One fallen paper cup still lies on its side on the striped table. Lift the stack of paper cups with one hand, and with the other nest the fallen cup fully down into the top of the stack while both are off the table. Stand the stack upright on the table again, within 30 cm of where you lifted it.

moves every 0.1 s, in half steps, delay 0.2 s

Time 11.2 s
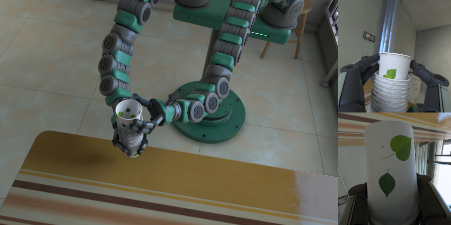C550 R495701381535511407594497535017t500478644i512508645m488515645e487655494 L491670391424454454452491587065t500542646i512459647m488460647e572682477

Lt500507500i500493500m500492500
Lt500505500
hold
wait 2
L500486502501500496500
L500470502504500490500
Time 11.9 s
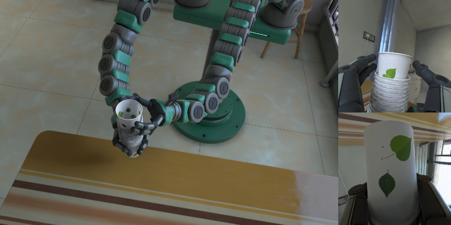C550 R495701381535511407594497535017t500478644i512508645m488515645e487655494 L491670391424454454452491587080t500549646i512452647m488452647e572682477

L498452500507500485500
L498440498507498481500
L494444501508498477500
L485456506509498473500
L474476508511498469500
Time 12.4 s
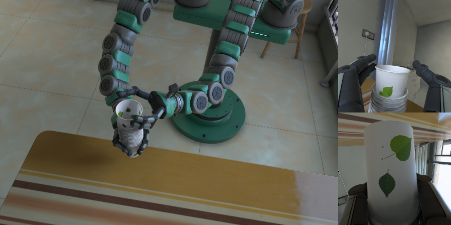C550 R495701381535511407594497535017t500478644i512508645m488515645e487655494 L490660391420464452451493587080t500549646i512452647m488452647e576662477

L466490510512498466500
L457500513512498466500
L453510514512498467500
L455512515511498473500
L466514510507498481500
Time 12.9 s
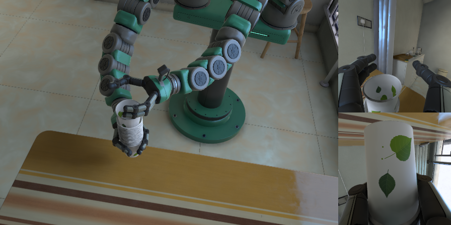C550 R495701381535511407594497535017t500478644i512508645m488515645e487655494 L482658394415491448448499586080t500549646i512452647m488452647e575642479

L481520505504500489500
R500500500 L493524503
L500524502
L500524502
L500522500
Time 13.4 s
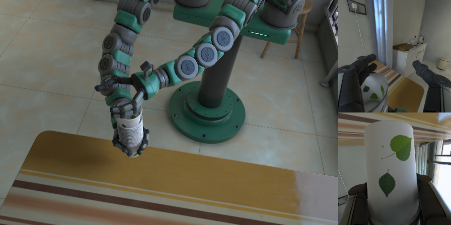C550 R495701381535511407594497535017t500478644i512508645m488515645e487655494 L476663396415503448448501585080t500549646i512452647m488452647e572640479

L500522500
L500522500
L500522500
L500520500
L500516500
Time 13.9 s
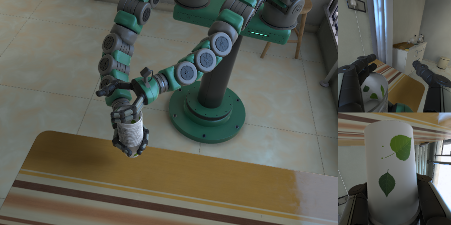C550 R495701381535511407594497535017t500478644i512508645m488515645e487655494 L476668396415504448448501585080t500549646i512452647m488452647e571644479

L500512500
L500510500
L500508502502500500500
hold
L500506500
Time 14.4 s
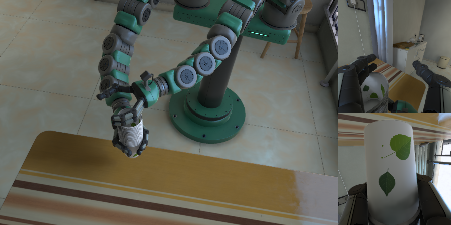C550 R495701381535511407594497535017t500478644i512508645m488515645e487656494 L476670396415504448448502585080t500549646i512452647m488452647e571646479

hold
R500498500 L500504500
R500506500 L502496502
R500514500502500502500 L505488505
R502528500 L518476513
R502536500501500504500t500504499i500496499m500496499 L533466520t500502500i500497500m500497500
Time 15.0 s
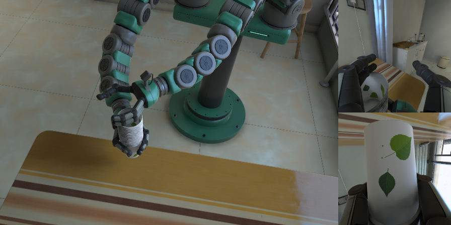C550 R495703381535511407594497535014t500480644i512507645m488515645e487657494 L477670396415504448448501585080t500549646i512452647m488452647e572644480

R502544500501500504500 L554464529t500508500i500492500m500492500
R502548500501500504500 L568476542t500514500i500487500m500487500
R502548500m500497500 L577478548t500513500i500488500m500488500
R502544500502502502500 L579482548e600448509
R502534500 L577480546e603456505
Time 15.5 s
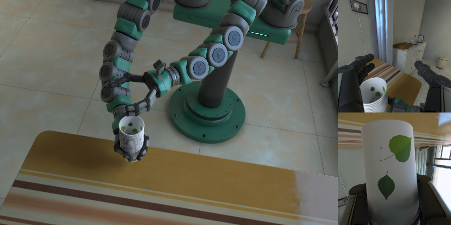C550 R496712381535512407594500535014t500479644i512507645m488514645e487665492 L489663403415503447447501585099t500559646i512442647m488443647e587632484

R502526500502500500500 L574482543e601466505
R500520500 L559488536
R500514500 L543492523
R500512502 L522494512
hold
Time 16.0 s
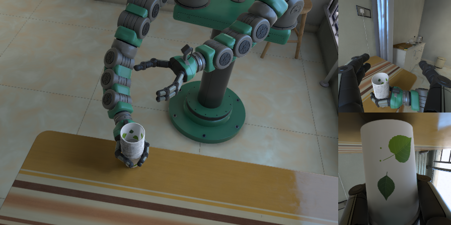C550 R496720381535513407594500535015t500479644i512507645m488514645e487670492 L506659415415503447447500585110t500564646i512438647m488438647e608625486

hold
R500504500
hold
L500500500
Rt500504499i500497499m500498499
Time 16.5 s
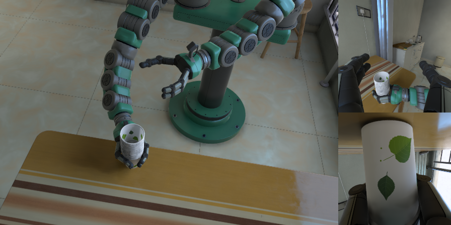C550 R496720381535513407594500535015t500479644i512507645m488514645e487670492 L508659415415504448448501585110t500564646i512438647m488438647e610624486

Rt500501500i500499500m500499500
Rt500499500i500501500m500501500
Rt500499500i500502500m500502500
Rt500499500i500502500m500502500
Rt500499500i500502500m500502500
Rt500495500i500508500m500508500
Rt500486501i500520501m500516501
Rt500478500i500525501m500524500
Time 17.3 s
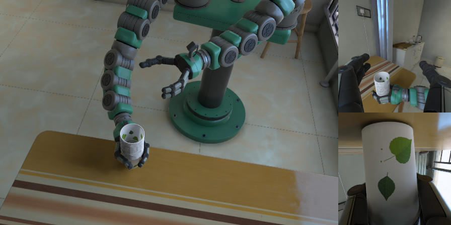C550 R496721381535514407594500535022t500475644i512510645m488517645e487670492 L508659415415504448448501585110t500564646i512438647m488438647e610624486

Rt500479500i500526501m500521500
Rt500482500i500523500m500518500
R500500500t500484500i500521500m500516500
Rt500486501i500519500m500517501
Rt500489500i500515500m500513500
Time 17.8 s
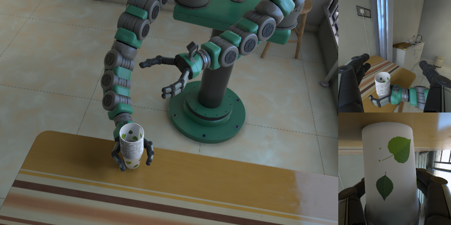C550 R496721381535513407594500535084t500446645i512546647m488548646e487670492 L508659415415504448448501585110t500564646i512438647m488438647e610624486

Rt500494500m500508500
Rt500499500
Rt500502500
hold
hold
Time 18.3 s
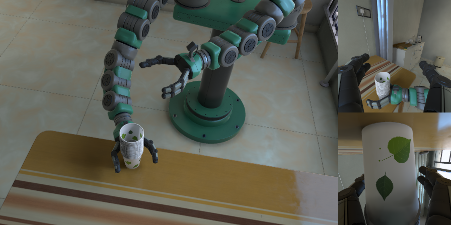C550 R496721381535513407594500535106t500438646i512561647m488561647e487670492 L508659415415504448448501585110t500564646i512438647m488438647e610624486

R500500502
R499500504
R497498508
R496498511
R493498515
R495496515
R492494521
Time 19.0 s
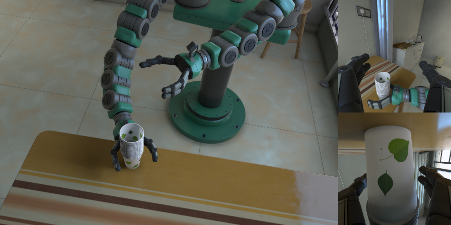C550 R495721383535514407594500535106t500438646i512561647m488561647e486669493 L508659415415504448448501585110t500564646i512438647m488438647e610624486

R489492527
R485492540
R483490554
R477486565
R472480572
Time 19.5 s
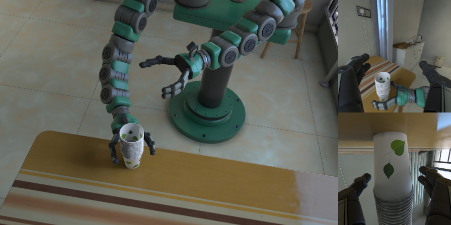C550 R493719391534513407594500535106t500438646i512561647m488561647e482663498 L508659415415504448448501585110t500564646i512438647m488438647e610624486

R471472574
R473474573
R478480557
R485484542
R492494521
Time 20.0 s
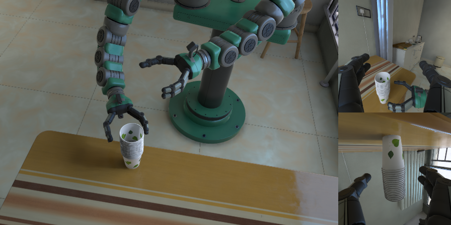C550 R486713409534513407594500534106t500438646i512561647m488561647e475652510 L508659415415504448448501585110t500564646i512438647m488438647e610624486

R497498508
hold
hold
hold
hold
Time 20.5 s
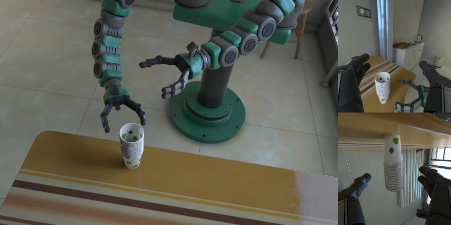C550 R484712413535513407594500535106t500438646i512561647m488561647e473651512 L508659415415504448448501585110t500564646i512438647m488438647e610624486

hold
hold
hold
hold
hold
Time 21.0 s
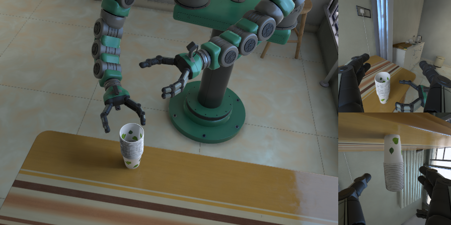C550 R484712413535513407594500535106t500438646i512561647m488561647e473651512 L508659415415504448448501585110t500564646i512438647m488438647e610624486

hold
hold
hold
hold
hold
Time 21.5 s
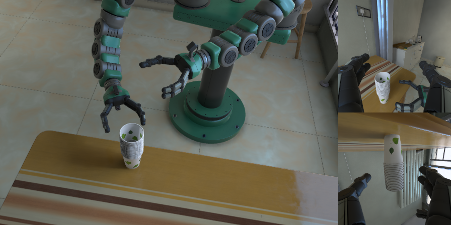C550 R484712413535513407594500535106t500438646i512561647m488561647e473651512 L508659415415504448448501585110t500564646i512438647m488438647e610624486

done
